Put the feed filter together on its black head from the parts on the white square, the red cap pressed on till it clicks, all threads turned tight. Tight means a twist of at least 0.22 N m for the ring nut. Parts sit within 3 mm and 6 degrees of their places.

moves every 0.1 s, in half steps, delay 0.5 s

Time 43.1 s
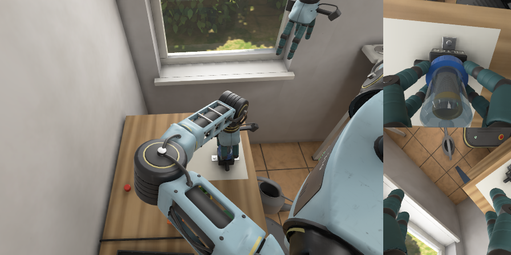C552 R575609416500600500437500422112t519434631i519566631m481566631r481434631e645571392 L521673358500600500499500400040t520528630i519471631m481473631r481527631e480595297

hold
hold
hold
Li501538482m501534485r501465484
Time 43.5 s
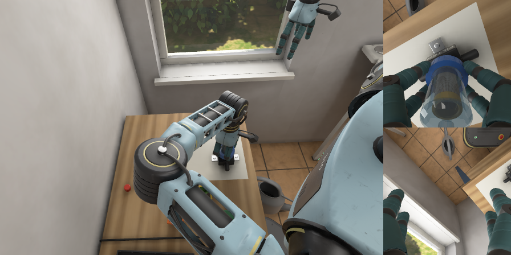C552 R575609417500600500437500422112t519434631i519566631m481566631r481434631e645572392 L521673358500600500455500411040t520528630i519471631m481473631r481527631e480594297

L500494498
hold
Li501538482m501535485r501465484
Li501538482m501534485r501465484
Li501538482m501534485r501465484
Li501538482m501534485r501465484
Lt499488497i501521493m501519494r501481494
L500494498500498500500t500499500i500499500m500500501r500499500
L500494498500494500500t500502500i500498500m500498500r500502500
L500494498500492500500t500504500i500496500m500496500r500504500
L501496496500478500500t500506500i500494500m500493499r500507500
L501496496500456500500t499507501i500494500m500492500r500508500
L501498496500426500500t499504501i500496500m500495500r500505500
L501498496500396500500
L501498496500374500500
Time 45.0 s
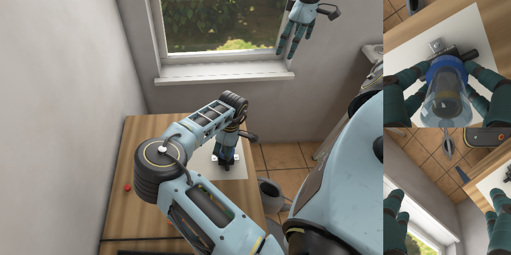C552 R575609416500600500437500422112t519434631i519566631m481566631r481434631e645572392 L521673358500600500456500410044t520530630i519469631m481471631r481529631e480594297

L501498496500362500500
L500498498500358500500
L500498498500356500500
L500498498502356500500
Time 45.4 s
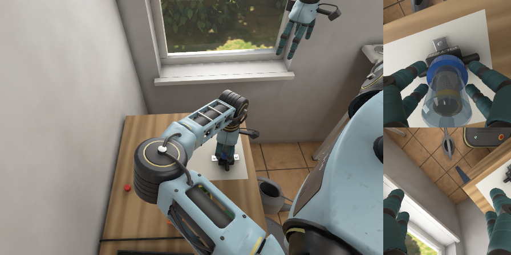C552 R575609416500600500437500422112t519434631i519566631m481566631r481434631e645572392 L521672358500600500477500403057t519537631i519464631m481464631r481536631e480593297

L501498496502358500500
L501500496502358500500
L500500498500358500500
L500500498500356500500
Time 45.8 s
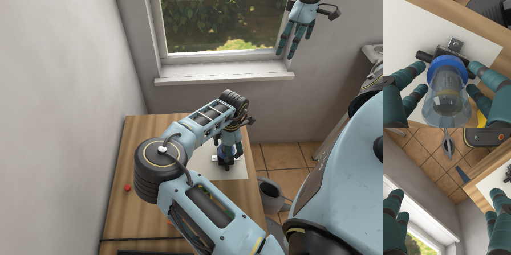C552 R575609416500600500437500422112t519434631i519566631m481566631r481434631e645572392 L521672358500600500550500413057t519537631i519463631m481464631r481536631e480593297

L500498498500356500500
L501498496502356500500
L501498496502358500500
L500498498502358500500e502492502
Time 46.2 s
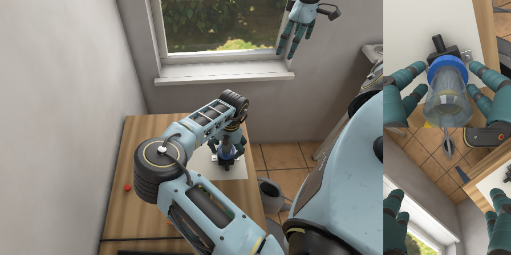C552 R575609416500600500437500422112t519434631i519566631m481566631r481434631e645572392 L521672358500600500598500478057t519537631i519463631m481464631r481536631e480594297

L500498498500356500500
L500500498500356500500
L501500496500356500500
L500500498500358500500
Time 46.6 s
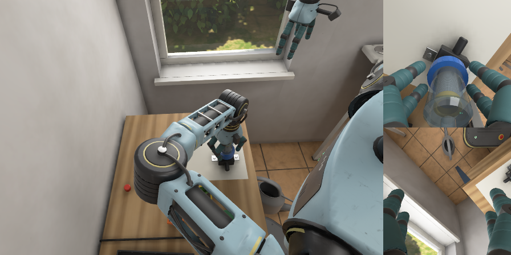C552 R575609417500600500437500422112t519434631i519566631m481566631r481434631e645572392 L521672358500600500582500557057t519537631i519463631m481464631r481536631e480594297

L500498498500358500500
L500498498500356500500
L501498496500356500500
L501500496502356500500
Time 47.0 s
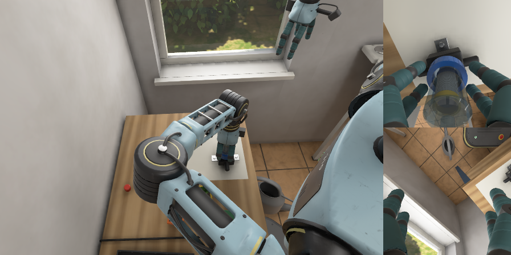C552 R575609416500600500437500422112t519434631i519566631m481566631r481434631e645572392 L521672358500600500513500599057t519537631i519463631m481464631r481536631e480593297

L500500498502358500500
L500500498500358500500
L500498498500358498500
L501498496500372498500
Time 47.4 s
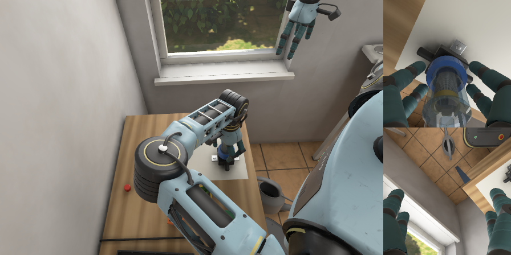C552 R575609416500600500437500422112t519434631i519566631m481566631r481434631e645572392 L521672358500600500436500577057t519537631i519463631m481464631r481536631e480593298

L501498496500402500500
L501498496500438500500
L500498498500468500500
hold
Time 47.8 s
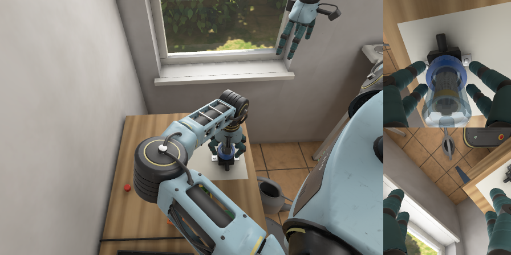C552 R575609416500600500437500422112t519434631i519566631m481566631r481434631e645572392 L521672358500600500400500505057t519537631i519463631m481464631r481536631e480593297

hold
hold
hold
hold
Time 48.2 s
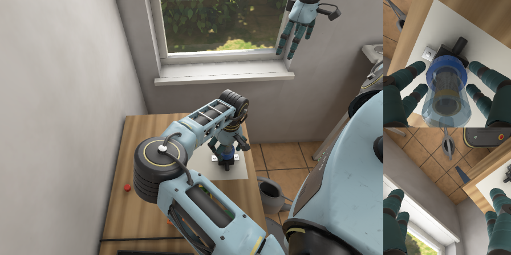C552 R575609416500600500437500422112t519434631i519566631m481566631r481434631e645572392 L521672358500600500416500446057t519537631i519463631m481464631r481536631e480593297

hold
L500502498
hold
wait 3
L501500496500502500500t500488500i500512500m500512500r500488500
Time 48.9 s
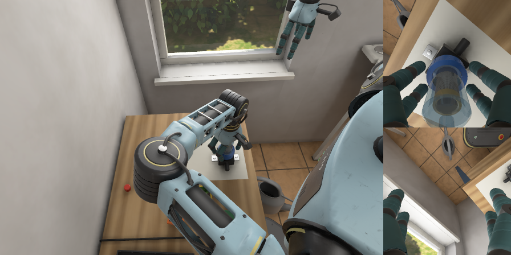C552 R575609416500600500437500422112t519434631i519566631m481566631r481434631e645572392 L521672358500600500419500441057t519537631i519463631m481464631r481536631e480593297

L501500496500504500500
L499500496500506500500t500488500i500512500m500512500r500488500
L498498498502506500500t500496498i500508498m500507498r500493498
L500498498502508500500t499486496i500524493m500523493r500478493
L500500498500518500500t499477491i500538484m500537484r500465485
L500498498500556500500t499475490i500540481m500539482r500462482
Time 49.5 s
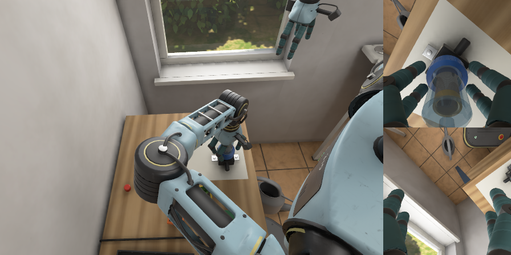C552 R575609416500600500437500422112t519434631i519566631m481566631r481434631e645572392 L521672358500600500419500442054t519535631i519465631m481465631r481535631e480593297

L500498498500600500500i500539482r500463483
L500498498500632500500
L500498498500648502500
L501498496500652502500t499476492
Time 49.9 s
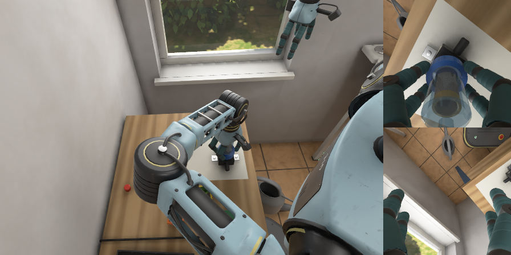C552 R575609416500600500437500422112t519434631i519566631m481566631r481434631e645572392 L521672358500600500417500444042t519528631i519470631m481471631r481528631e480593297

L501498496500652502500
L499498496500652500500e502492502
L499498496500652500500
L499498496502654500500
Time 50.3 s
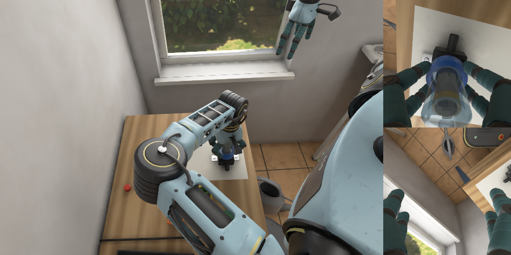C552 R575609416500600500437500422112t519434631i519566631m481566631r481434631e645572392 L521672358500600500401500487039t519527630i519472631m481472631r481527630e480594297

L499498496502654500500
L499498496502654500500
L498498498502652502500
L498498498502652502500
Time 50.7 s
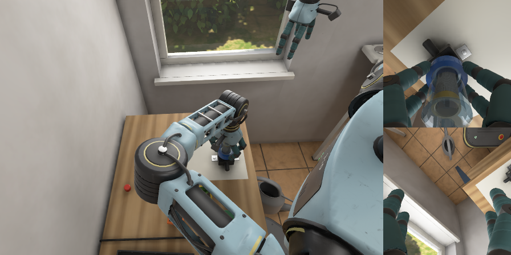C552 R575609417500600500437500422112t519434631i519566631m481566631r481434631e645571392 L521672358500600500427500568039t519527630i519472631m481472631r481527630e480594297

L498498498502652500500
L498498498500652500500
L498498498500652500500
L498498498500652500500
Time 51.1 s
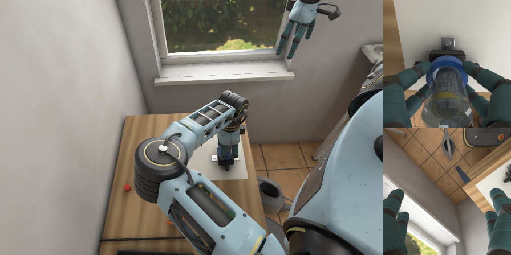C552 R575609417500600500437500422112t519434631i519566631m481566631r481434631e645571392 L521672358501600500506500600039t519527630i519472631m481472631r481527631e480593297

L498498498502654500500
L498498498502654500500
L498498498500654500500
L498498498500652500500
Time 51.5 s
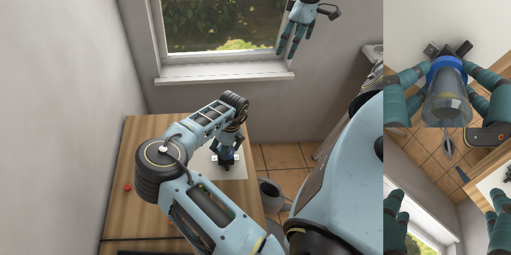C552 R575609416500600500437500422112t519434631i519566631m481566631r481434631e645571392 L521673358500600500581500559039t519527630i519472631m481472631r481527631e480594297

L498498498500652500500e502492502
L498498498500652500500
L498498498500652500500
L498498498500652500500
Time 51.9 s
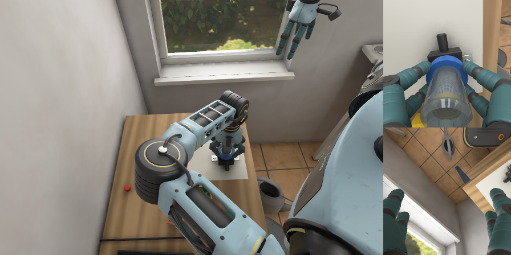C552 R575609416500600500437500422112t519434631i519566631m481566631r481434631e645571392 L521673358500600500597500475039t519527630i519472631m481472631r481527631e480594297

L500498498500644500500
L500498498500604500500
L500498498500558500500
hold
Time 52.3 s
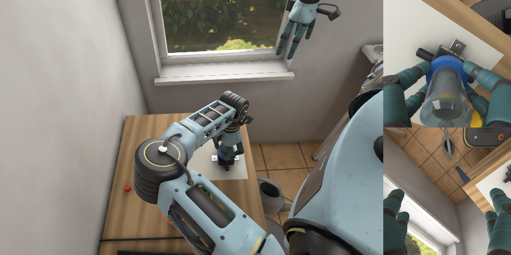C552 R575609416500600500437500422112t519434631i519566631m481566631r481434631e645571392 L521673358500600500542500409039t519527630i519472631m481472631r481527630e480593297

hold
hold
hold
L500498498500498500500t500488497i500521494m500520494r500480494
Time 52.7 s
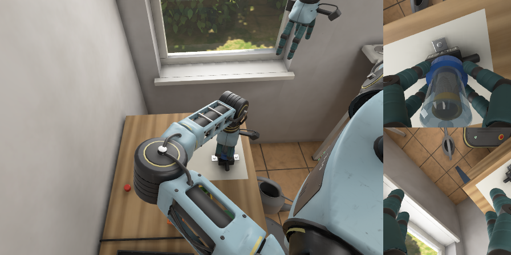C552 R575609416500600500437500422112t519434631i519566631m481566631r481434631e645571392 L521673358500600501463500407039t519527630i519472631m481472631r481527630e480594297

L500498498500496500500t500499500i500499500m500501500r500499500
L500498498500492500500t500502500i500498500m500498500r500502500
L500498498500486500500t500504500i500496500m500496500r500504500
L500498498500466500500t499507500i500494500m500493500r500507500
L500498498500442500500t499508500i500493500m500492500r500508500
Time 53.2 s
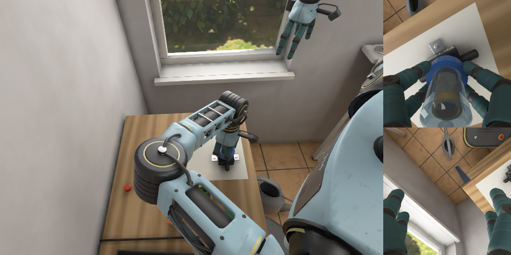C552 R575609416500600500437500422112t519434631i519566631m481566631r481434631e645571392 L521673358500600500455500411039t519527630i519472631m481472631r481527631e480594297

L501498496500408500500t499505501i500495500m500495500
L499498496500382500500i500498500m500498500r500503500
L499498496500364500500
L500500498500356500500t500499500r500499500
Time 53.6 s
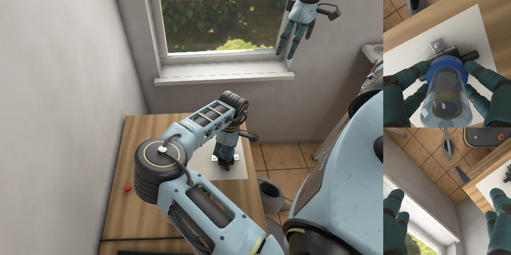C552 R575609416500600500437500422112t519434631i519566631m481566631r481434631e645571392 L521673358500600500460500408046t520531630i519468631m481469631r481531631e480594297

L500500498500352500500
L500500498500352500500
L501498496502352500500
L501498496502352500500
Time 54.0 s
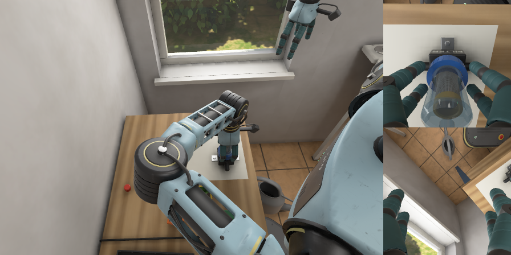C552 R575609416500600500437500422112t519434631i519566631m481566631r481434631e645571392 L521672358500600500512500401058t519537631i519463631m481463631r481537631e480594297

L501498496502352500500
L500498498500356500500e504494503
L500500498500384500500
L500500498500418500500
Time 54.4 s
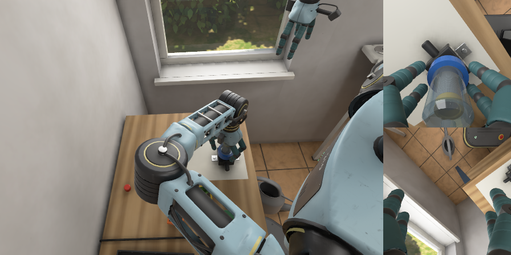C552 R575609416500600500437500422112t519434631i519566631m481566631r481434631e645571392 L521673358500600500582500443057t519536631i519463631m481463631r481537631e480594297

L501500496500454500500
hold
hold
hold
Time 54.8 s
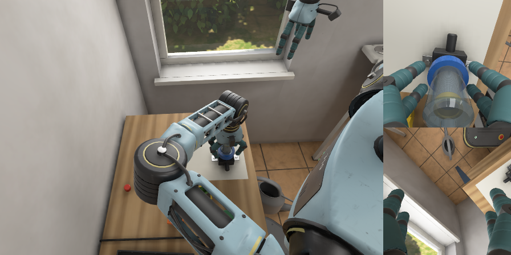C552 R575609416500600500437500422112t519434631i519566631m481566631r481434631e645571392 L521672358500600500597500524057t519536631i519463631m481463631r481536631e480594297

hold
L500500498502502500500t500494500i500506500m500506500r500494500
L500500498502504500500t500488500i500512500m500512500r500488500
L500500498500506500500t500488500i500512500m500512500r500488500
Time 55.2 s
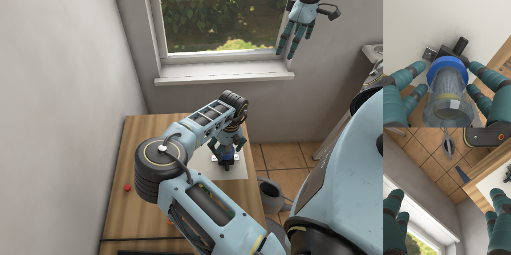C552 R575609416500600500437500422112t519434631i519566631m481566631r481434631e645571392 L521673358500600500587500550057t519536631i519463631m481463631r481536631e480593297

L500498498500506500500t500498500i500504500m500504500r500496500
L499498496500508500500t500490497i500516496m500517496r500483496
L499498496500516500500t500480493i500531488m500532488r500468488
L499500496500546500500t500474490i500537483m500539482r500461482
L500498498500578500500m500537484
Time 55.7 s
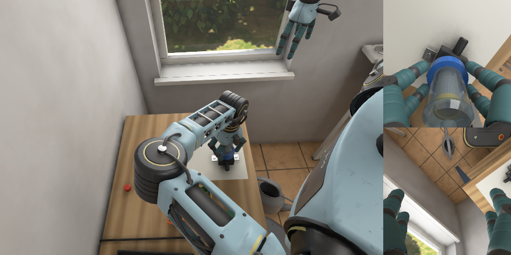C552 R575609416500600500437500422112t519434631i519566631m481566631r481434631e645571392 L521673358500600500587500549044t519530631i519470631m481469631r481531631e480593297

L500498498500602500500t499477491i500535484m500536484
L500498498500614500500
L498498498500616500500
L499498496502618500500
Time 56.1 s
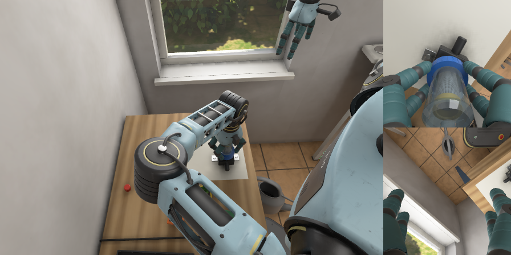C552 R575609417500600500437500422112t519434631i519566631m481566631r481434631e645571392 L521673358500600500591500543039t519528631i519473631m481472631r481529631e480593297

L499498496502616500500
L499498496500614500500
L498498498500598500500
L498498498500578500500
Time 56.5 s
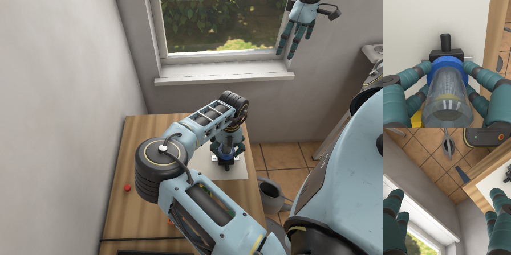C552 R575609416500600500437500422112t519434631i519566631m481566631r481434631e645571392 L521673358500600500599500487038t520527630i519473631m481473631r481528631e480594298

L499498496500564500500
L499498496500558500500
L498498498500556500500
L498498498500556500500
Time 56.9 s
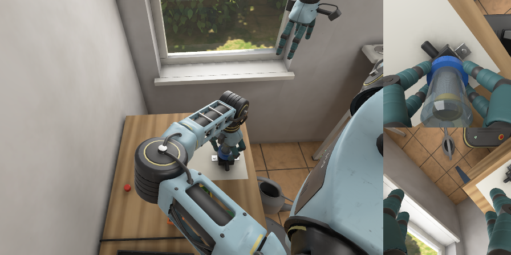C552 R575609417500600500437500422112t519434631i519566631m481566631r481434631e645571392 L521673358500600500570500428038t520527630i519473631m481473631r481528631e480594297

L498498498500556500500
L498498498500554500500
L498498498500544500500
L498498498500532500500
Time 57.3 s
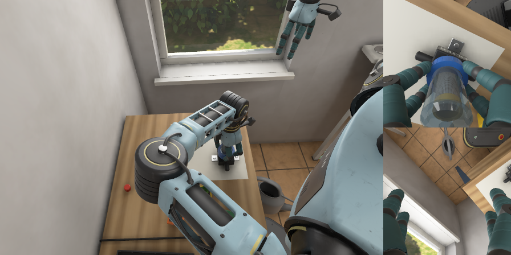C552 R575609417500600500437500422112t519434631i519566631m481566631r481434631e645571392 L521673358500600500538500407038t520527630i519473631m481473631r481528631e480594297

L498498498500524500500
L500500498500496500500
hold
hold
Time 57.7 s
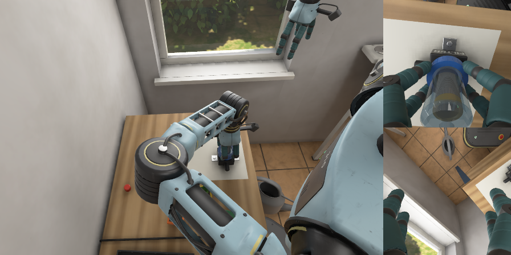C552 R575609416500600500437500422112t519434631i519566631m481566631r481434631e645571392 L521673358500600500507500400038t520527630i519473631m481473631r481528631e480594297

Lt498478493i501536484m501536484r501463483
Li501535483m501536483r501463483
L500498498500502500500i501535483m501536483r501463483
L498498498500508500500i501535484m501536483r501463483
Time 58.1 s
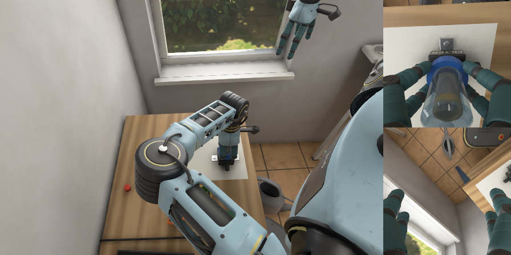C552 R575609416500600500437500422112t519434631i519566631m481566631r481434631e645571392 L521673358500600500500500400038t520527630i519473631m481473631r481528631e480594297

L498498498500514500500i501535484m501536483r501463483
L498498498500518500500i501535484m501536483r501463483
L500498498500520500500i501535484m501536483r501463483
Li501535484m501536483r501463483
Li502535484m502536483r501463483
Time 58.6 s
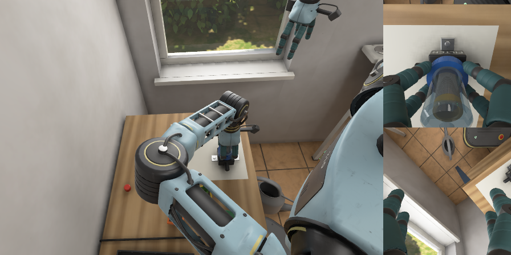C552 R575609416500600500437500422112t519434631i519566631m481566631r481434631e645571392 L521673358500600500501500400038t519527630i519473630m481473631r481528631e480594298

Li502535484m502536483r502463483
Li502535484m502536483r502463483
L500498498500500500500i502535484m502536483r502463483
Li502535484m502536483r502463483
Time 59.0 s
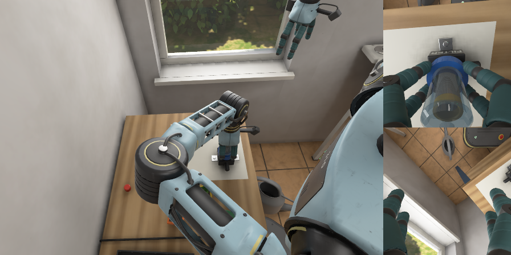C552 R575609416500600500437500422112t519434631i519566631m481566631r481434631e645571392 L521673358500600500493500400038t520527630i519473631m481473631r481528631e480594298

Li502535484m502536483r502463483
Li502535484m502536483r502463483
Li502535484m502536483r502463483
L500498498500502500500t499488497i501519494m501519494r501480494
L500498498500500500500t499500500i500499500m500501500r500499500
L500498498500498500500t500502500i500498500m500498500r500502500
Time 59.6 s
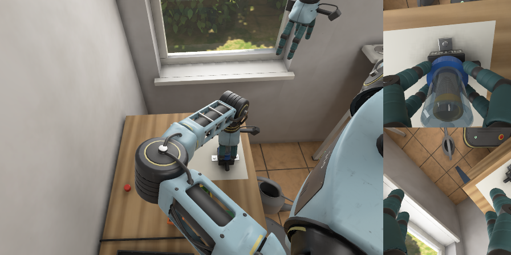C552 R575609416500600500437500422112t519434631i519566631m481566631r481434631e645571392 L521673358500600500493500400038t520527630i519473631m481473631r481528631e481594298

L500500498500496498500t500504500i500496500m500496500r500504500
Lt500506500i500493500m500493500r500506500
L501500496500496500500t499507500i500492500m500492500r500507500
L501488496500496500500i500495500m500495500r500504500
L501468496
L500440498t500500501
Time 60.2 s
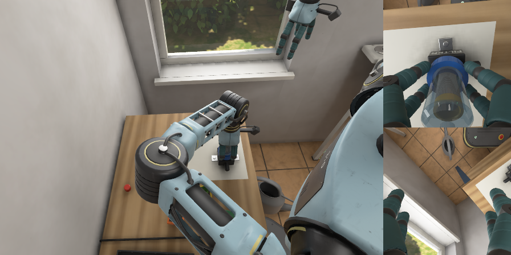C552 R575609416500600500437500422112t519434631i519566631m481566631r481434631e645571392 L521673358500600500494500400043t519530630i519470631m481470631r481531631e481594298

L500414498
L497404495500498500500
L489406494500494500500
L469424489500490500500
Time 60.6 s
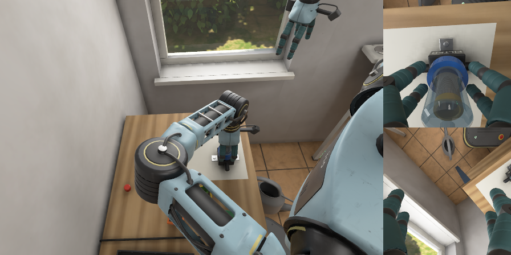C552 R575609417500600500437500422112t519434631i519566631m481566631r481434631e645571392 L521672358500600500497500400057t519537630i519464631m481464631r481537631e480594298

L441448478500484500500
L412474470500480500500
L390496464500476500500
L381514461498474500500
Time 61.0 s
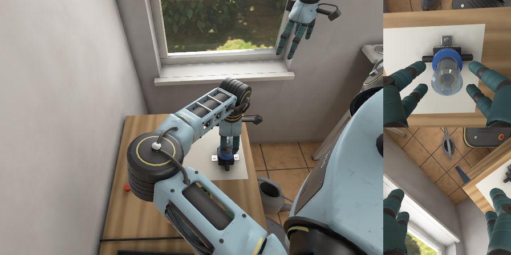C552 R575609416500600500437500422112t519434631i519566631m481566631r481434631e645571392 L521659358500600500498500400056t519536631i519464631m481463631r481537631e479588296

L377524458498474500500
L377532458500474502500
L377536460500472502500
L377540460500472502500
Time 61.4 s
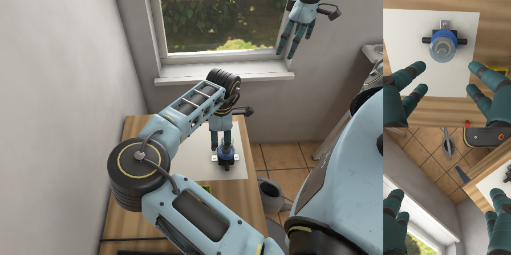C552 R575609417500600500437500422112t519434631i519566631m481566631r481434631e645571392 L510650355500600501507501400056t519536631i519464631m481463631r481537631e474583290

L377544460500472500500
L379546460500474500500e485520455
L379550458500474502500e489518466
L381552459500474502500
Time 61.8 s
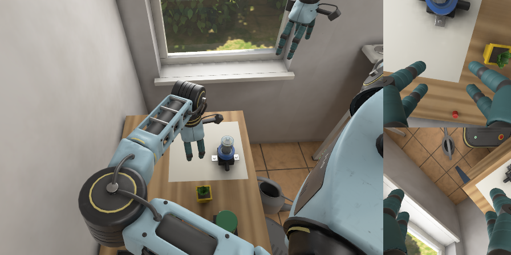C552 R575609416500600500437500422112t519434631i519566631m481566631r481434631e645571392 L490654349501600500522500402056t519536631i519464631m481463631r481537631e467585278

L381552461500474502500
L389552462500474502500
L398550465500476502500
L419542473502480502500
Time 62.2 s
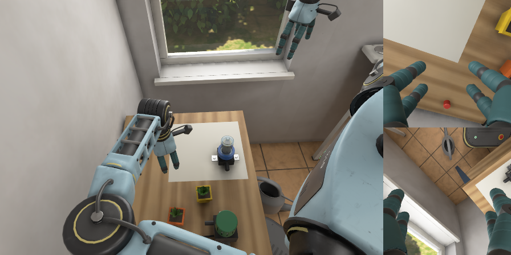C552 R575609416500600500437500422112t519434631i519566631m481566631r481434631e645571392 L469662343501600500537500407056t519536631i519464631m481463631r481537631e463589269

L442532481502486502500
L467520489
L485510494
hold
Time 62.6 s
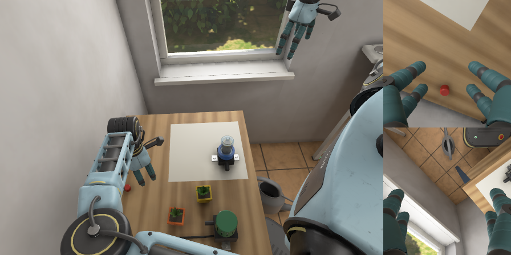C552 R575609416500600500437500422112t519434631i519566631m481566631r481434631e645571392 L450671337501600500551499414056t519536631i519464631m481463631r481537631e462593265

hold
hold
L503514494
L505528493
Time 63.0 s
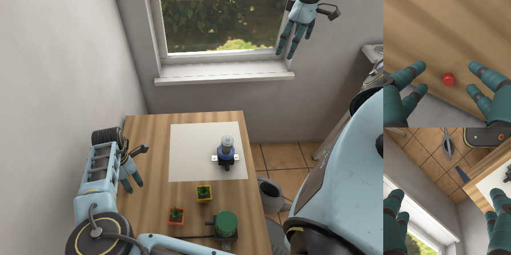C552 R574609416500600500437500422112t519434631i519566631m481566631r481434631e645571392 L440676334500600500557500418056t519536631i519464631m481463631r481537631e462596264

L504536490
L503534494
L501524496
hold
L500502498500500500500
